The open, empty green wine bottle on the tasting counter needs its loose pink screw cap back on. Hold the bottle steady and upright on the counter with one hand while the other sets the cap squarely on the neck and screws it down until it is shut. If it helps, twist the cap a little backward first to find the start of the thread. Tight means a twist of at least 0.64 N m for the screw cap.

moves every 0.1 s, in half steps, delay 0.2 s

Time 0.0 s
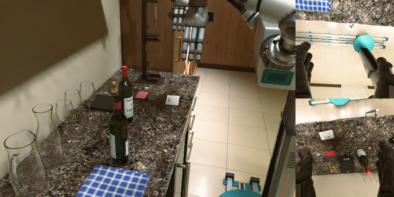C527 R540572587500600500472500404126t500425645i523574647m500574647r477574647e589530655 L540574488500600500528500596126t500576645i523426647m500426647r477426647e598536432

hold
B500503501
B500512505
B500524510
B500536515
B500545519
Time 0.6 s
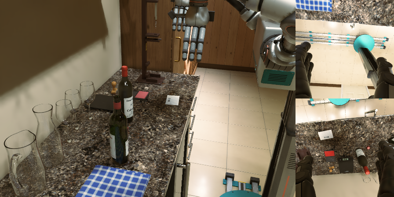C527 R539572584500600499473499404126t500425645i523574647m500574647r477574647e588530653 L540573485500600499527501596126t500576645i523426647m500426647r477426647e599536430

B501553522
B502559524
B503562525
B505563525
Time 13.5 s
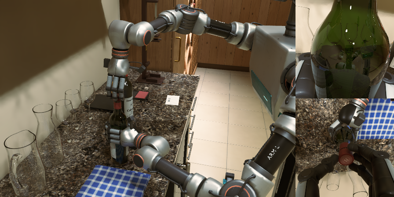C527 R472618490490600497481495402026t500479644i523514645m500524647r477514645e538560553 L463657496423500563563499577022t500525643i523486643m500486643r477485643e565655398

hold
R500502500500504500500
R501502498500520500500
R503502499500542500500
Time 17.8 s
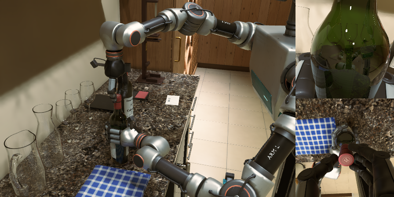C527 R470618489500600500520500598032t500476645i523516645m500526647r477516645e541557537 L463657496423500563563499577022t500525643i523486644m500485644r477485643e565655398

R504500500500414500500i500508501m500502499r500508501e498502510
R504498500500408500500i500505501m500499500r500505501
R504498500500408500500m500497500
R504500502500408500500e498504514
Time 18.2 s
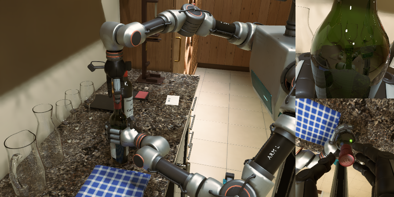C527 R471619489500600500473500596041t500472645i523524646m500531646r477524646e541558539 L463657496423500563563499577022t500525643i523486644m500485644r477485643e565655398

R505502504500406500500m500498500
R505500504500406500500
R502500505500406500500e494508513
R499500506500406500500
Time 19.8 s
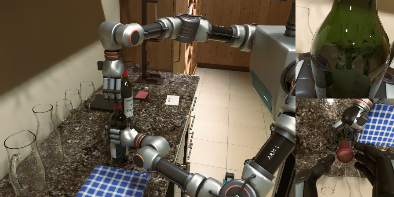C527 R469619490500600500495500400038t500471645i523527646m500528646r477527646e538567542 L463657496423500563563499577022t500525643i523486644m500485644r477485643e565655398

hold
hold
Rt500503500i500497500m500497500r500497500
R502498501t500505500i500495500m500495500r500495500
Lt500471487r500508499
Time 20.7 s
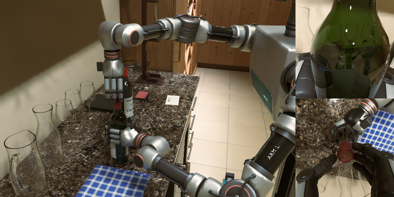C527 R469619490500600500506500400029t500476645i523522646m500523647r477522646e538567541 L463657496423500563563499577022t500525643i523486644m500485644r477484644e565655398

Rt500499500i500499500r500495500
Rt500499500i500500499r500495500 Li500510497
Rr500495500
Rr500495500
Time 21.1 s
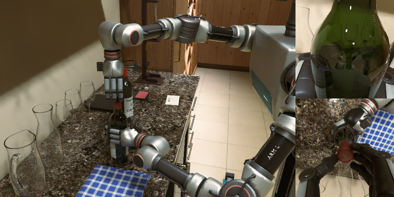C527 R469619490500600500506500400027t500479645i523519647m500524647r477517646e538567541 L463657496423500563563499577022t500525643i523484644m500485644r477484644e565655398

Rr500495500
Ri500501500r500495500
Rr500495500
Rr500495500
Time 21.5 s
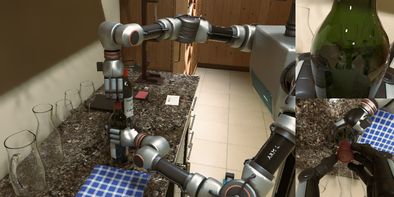C527 R469619490500600500506500400028t500478645i523520646m500524647r477511647e538567541 L463657496423500563563499577022t500525643i523485644m500485644r477484644e565655398

Rt500506498i500498500m500497499r500498499
Rt500519492i500490497m500490497r500492496
Rt500530485i500484495m500483495r500487493
Rt500531483i500482493m500481493r500486492
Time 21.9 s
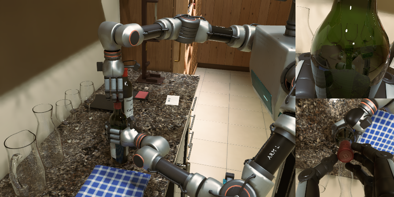C527 R469619490500600500506500400027t500478645i523521646m500524647r477506647e538567541 L463657496423500563563499577022t500525643i523485644m500485644r477484644e565655398

Rt500528485i500481493m500480493r500490495
R502498501502506501500i500480493m500479493
R502498501502516501500r500499500
R501498503500526500500e502490501 Li500508499r500511497
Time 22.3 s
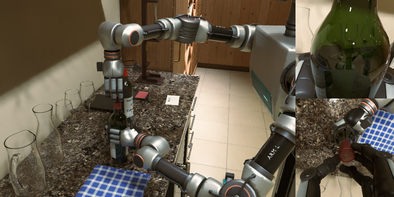C527 R469619490500600500506500400020t500484643i523520646m500523646r477493639e537567542 L463657496423499563563499577022t500525643i523485644m500485644r477484644e565655398

R501498503500536500500
R503498504502546501500
R505498504502556501500 Li500510497
R505498504500568500500
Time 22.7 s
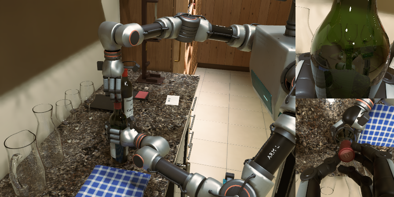C527 R469619491500600500487500401020t500484643i523520646m500523646r477491639e538566542 L463657496423499563563499577022t500525643i523485644m500485644r477485644e565654398

R506498505500578500500e500488509
R506498505500586500500e502484510
R507498503500590500500e502486510
R508498502500592500500e502486505
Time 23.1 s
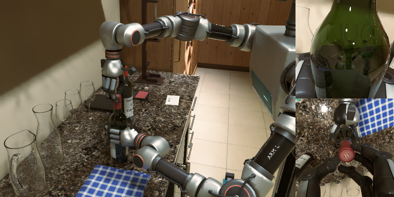C527 R470619492500600500440500420020t500484643i523520646m500523646r477491639e537565544 L463657496423499564564499577022t500525643i523485644m500485644r477485644e565654398

R511498501501594498500t500526486i500479492e503486504
R511498501501594498500e504486502
R510498498500592500500e502486501
R508498497500592500500e504486497
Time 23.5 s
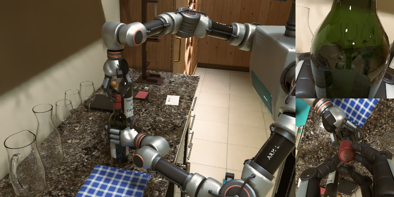C527 R471619492500600500401500487020t500484643i523520646m500523646r477491639e538561547 L463657496423500564564499577022t500525643i523485644m500485644r477485644e565655398

R506498496501588498500
R506498496501576498500
R507498494500562500500
R504498497500548500500e504490495
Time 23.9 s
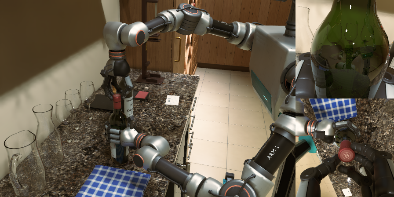C527 R473619492500600500411500546020t500484643i523520646m500523646r477491639e539559546 L463657496423500563563499577022t500525643i523485644m500485644r477485644e565655398

R503498499498534499500
R503498499498518499500
hold
hold
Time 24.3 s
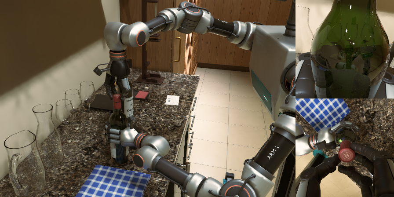C527 R473619491500600500435500576020t500484643i523520646m500523646r477491639e539557546 L463657496423500563563499577022t500525643i523485644m500485644r477485644e565655398

hold
Li500508498
R503496499
hold
hold
Rt500525487i500478491m500478492
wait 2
R503496499500506500500
R503496499500514500500
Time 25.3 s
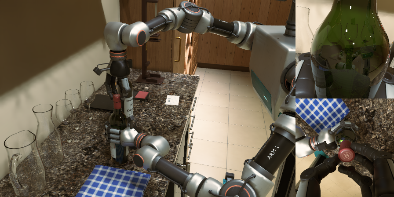C527 R473619491500600500437500578020t500484643i523520646m500523646r477491639e539557546 L463657496423500563563499577022t500525643i523485644m500485644r477485644e565655398

R503498499500520500500
R503498499498524499500
R503496499499526497500
R501496498501526498500
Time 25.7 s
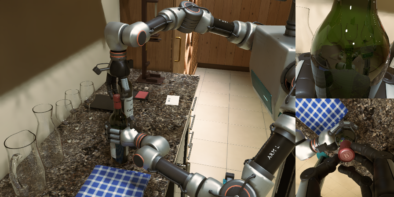C527 R474619490500600500444499583020t500484643i523520646m500523646r477491639e540556545 L463657496423500563563500577022t500525643i523485644m500485644r477485644e565655398

R502498496500526500500e504492491
R502498496500528500500
R503496499500528500500
R503496499498526499500
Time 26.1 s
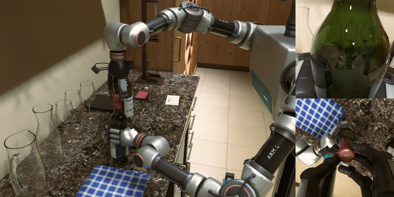C527 R474619490500600500461500592021t500484643i523520646m500523646r477491639e540556544 L463657496423500564564500577022t500525643i523485644m500485644r477485644e565654398

R501496498498526499500
R501498498500528500500
R501498498500528500500
R501496498500526500500
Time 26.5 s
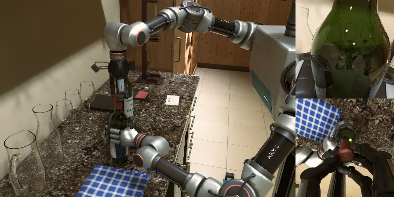C527 R474619489501600500480500598021t500484643i523519646m500523646r477491639e540555543 L463657496423500564564500577022t500525643i523485644m500485644r477485644e564654397

R501498498500522500500
R500498500500516500500
R502498501500512500500
R502498501500512500500
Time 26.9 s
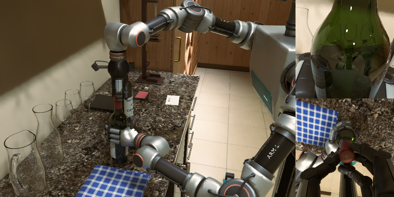C527 R474619489500600500498500600022t500484643i523518646m500524646r477491639e541555542 L463657496423500564564500577022t500525642i523485644m500485644r477485644e564653397

R502498501498514499500
R500498500498514499500
R500498500500512500500t500525487i500482492m500476491
R503498499500510500500e503494495
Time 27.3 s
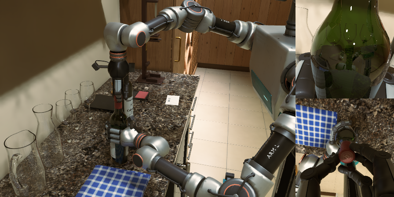C527 R474619489500600500504500600022t500484643i523518646m500524646r477491639e541555542 L463657496424500565565500576022t500525642i523486644m500485644r477485644e564653397

R503498499500508500500e503494493
R502498501500510500500
hold
R502498501499510497500
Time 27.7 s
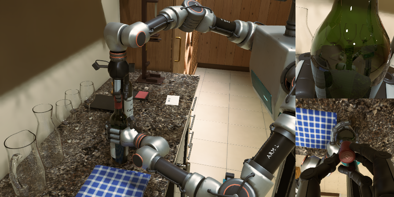C527 R474619489500600500508500600022t500484643i523518646m500524646r477491639e541554541 L463657496424500565565500576022t500525642i523486644m500485644r477485644e563653397

hold
hold
R500500500500500500500 L500500500500500500500
hold
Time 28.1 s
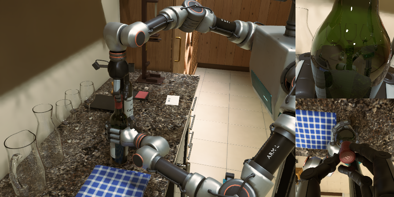C527 R474619489500600500512500599023t500484643i523518645m500525646r477491639e541555541 L463656496423500564564501577022t500525642i523486644m500485644r477485644e564654397

L500500500
hold
Rt500521490i500486494m500477492 Lt500475489i500506499m500507498r500509497
R502498501500498500500t500509497i500494498m500490498 Lt500489497i500503500m500503500r500504499
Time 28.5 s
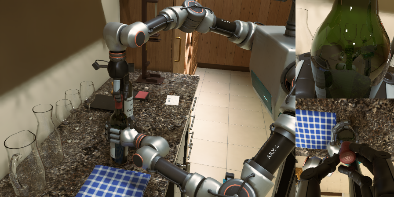C527 R473619489500600500512500599023t500484643i523517645m500525647r477491639e541555541 L463656496424500565565502576022t500525642i523486644m500485644r477485644e564653397

R502498501500496500500t500499500i500501500m500500501 Lt500501500i500499500m500499500r500499500
R502498501500494500500t500499500m500501500r500501500
R500500500500492500500t500499500i500502500m500501500r500503501 Lt500500499i500498500m500498500r500498501
R500500500500490500500t500498499i500502499m500502499 L500500500501498498500t500500499i500498500m500498500r500498500
R501498498500490500500t500496500i500504500m500504499r500507501 L501500498502496496500t500502500i500495500m500495500r500495500
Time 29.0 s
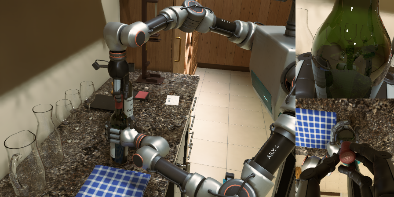C527 R474619489500600500507500600027t500482644i523519646m500527647r477492639e541555541 L463656496424500564564501576028t500529643i523484644m500483644r477483644e564653397

R502496501500494500500t500487500i500512500m500510499r500522504 L504500497t500511501i500482501m500482501r500482501
R502494501t500480501i500518501m500514500r500530506 L506500496t500520502i500473502m500473502r500473502
R500490500t500479501i500520501m500517500r500533506 L507500494502500501500t500524502i500472502m500471502r500470501
R500486500t500483501i500516501m500514500r500532504 L507500494t500522501i500477501m500478501r500478501
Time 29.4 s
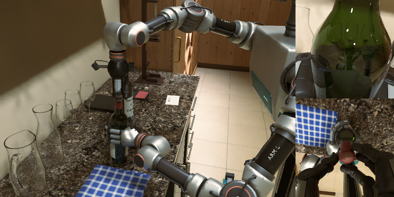C527 R474619489500600500502500600035t500478644i523523645m500531646r477499640e541555541 L463656496423500563563500577036t500532643i523478644m500478644r477477644e565655398

R500480500i500508501m500508500r500523502 L507500494t500519500i500482500m500483500r500483500
R500478500i500503500m500501500 L508500493t500511500
R500476500m500498500 L508500493t500505500i500494500r500495500
R500476500m500496500 L509500491t500500499
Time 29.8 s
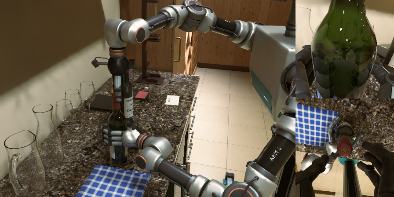C527 R474615489500600500502500600073t500457645i523543647m500548647r477539647e542554541 L465656494423500563563499577094t500558645i523446647m500446647r477445647e568656396

R504476502m500496500 L511500490t500499500
R509478504 L513500491
R513480510m500498500 L513500491
R517480515 L514500489
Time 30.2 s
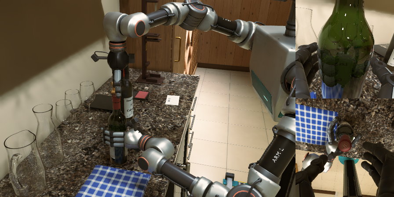C527 R474610489500600500502500600071t500456645i523543647m500545647r477542647e542552541 L467656492422500563563499578099t500559645i523442647m500443646r477442647e569656395

R519480516e509468528 L518500486
R520482518e512468532 L522500482
R523482517e512470532 L532498475
R523482517 L539500468
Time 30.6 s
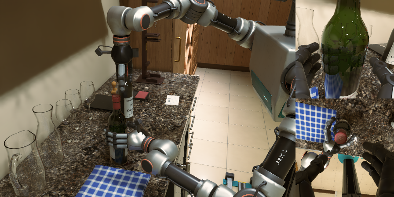C527 R477606492500600500502500600070t500456645i523543647m500544647r477542647e544546546 L470657490422500563563499578100t500560645i523442647m500442646r477442647e573657392

R521482516 L541500464
R518484513 L542500467
R513490510 L535500472
R508494506 L524500478
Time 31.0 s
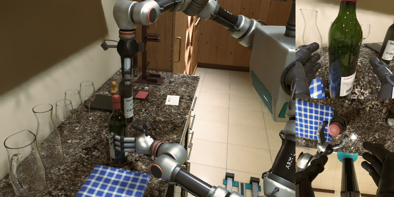C527 R482602495500600500502500600070t500456645i523543647m500544647r477542647e546540553 L478656483422500563563499578100t500560645i523442647m500442646r477442647e581658385

R503496504 L512502488
hold
hold
hold
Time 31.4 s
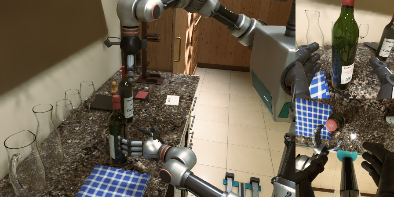C527 R485600497500600500502500600070t500456645i523543647m500544647r477542647e547538556 L484657478422500563563499578100t500560645i523442647m500442646r477442647e586657380

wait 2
R500502500
hold
R498502499
hold
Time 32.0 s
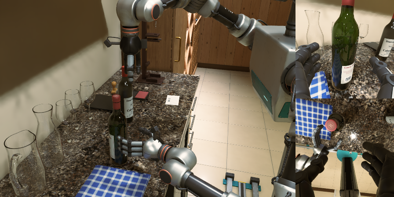C527 R485600497500600500502500600070t500456645i523543647m500544647r477542647e547538556 L484657478423500563563499577100t500560645i523442647m500442646r477442647e586657380

R500500500
hold
hold
hold
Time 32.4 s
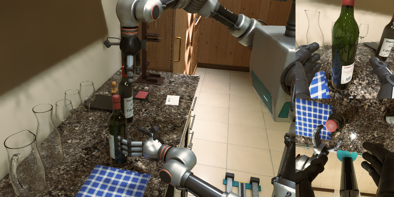C527 R484600497500600500502500600070t500456645i523543647m500544647r477542647e547538555 L484657478423500563563499577100t500560645i523442647m500442646r477442647e586657380

hold
hold
hold
hold
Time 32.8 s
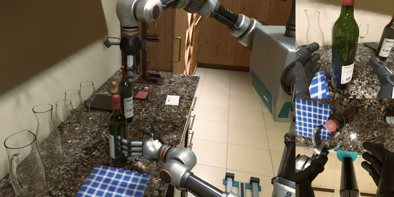C527 R484600497500600500502500600070t500456645i523543647m500544647r477542647e547538555 L484657478423500563563499577100t500560645i523442647m500442646r477442647e586657380

hold
hold
hold
hold
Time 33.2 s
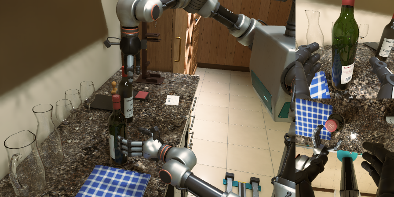C527 R484600497500600500502500600070t500456645i523543647m500544647r477542647e547538555 L484657478423500563563499577100t500560645i523442647m500442646r477442647e586657380

done
